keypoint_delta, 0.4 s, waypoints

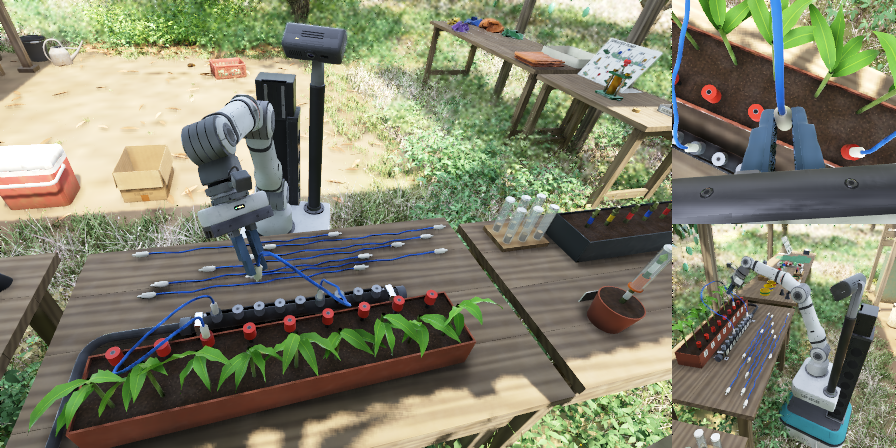R -113 452 416, 36 80 -49, -75 -7 -66, 12. Base. Camera 726, 4 64 77, 100 -6 0

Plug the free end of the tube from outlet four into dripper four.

R465583495508478473524482490 B500500500
